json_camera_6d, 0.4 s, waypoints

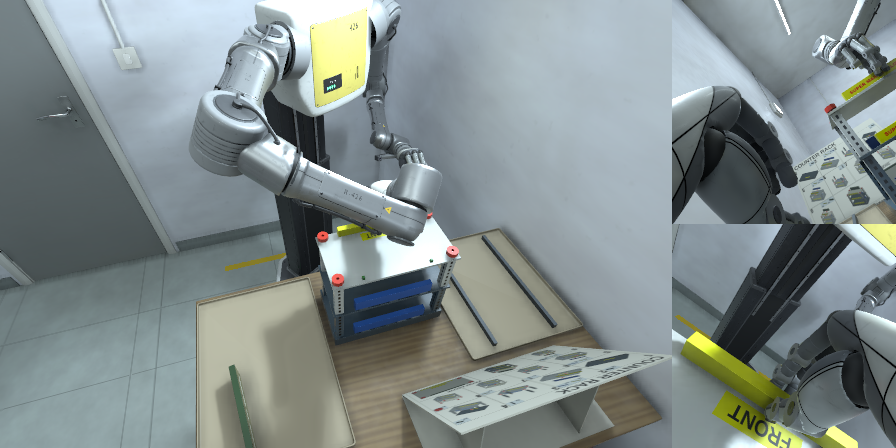R 99 -7 845, 0 65 76, -30 -72 62, 7, tips 17 40 135, 26 63 137, 7 63 136, -11 46 61. L 257 -141 1134, 18 92 -34, -6 35 93, 19, tips 12 -8 134, 22 -42 120, 5 -43 116, -11 -41 115. Base. Camera 871, -2 -71 -71
{"right": {"position": [0.099, -0.007, 0.845], "rotation": [-0.953, 0.232, -0.193, -0.302, -0.722, 0.623], "gripper": 0.007, "thumb": [0.017, 0.040, 0.135], "index": [0.026, 0.063, 0.137], "middle": [0.007, 0.063, 0.136], "ring": [-0.011, 0.046, 0.061]}, "left": {"position": [0.257, -0.141, 1.134], "rotation": [-0.982, 0.153, -0.115, -0.055, 0.351, 0.935], "gripper": 0.019, "thumb": [0.012, -0.008, 0.134], "index": [0.022, -0.042, 0.120], "middle": [0.005, -0.043, 0.116], "ring": [-0.011, -0.041, 0.115]}, "base": [0.000, 0.000, 0.000]}

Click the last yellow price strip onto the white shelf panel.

{"right": {"position": [0.099, -0.006, 0.845], "rotation": [-0.953, 0.234, -0.194, -0.304, -0.721, 0.623], "gripper": 0.029, "thumb": [0.014, 0.021, 0.132], "index": [0.026, 0.075, 0.137], "middle": [0.007, 0.075, 0.134], "ring": [-0.011, 0.047, 0.060]}, "left": {"position": [0.256, -0.141, 1.134], "rotation": [-0.982, 0.152, -0.112, -0.052, 0.350, 0.935], "gripper": 0.019, "thumb": [0.011, -0.008, 0.134], "index": [0.021, -0.042, 0.120], "middle": [0.005, -0.043, 0.116], "ring": [-0.011, -0.041, 0.115]}, "base": [0.000, 0.000, 0.000]}
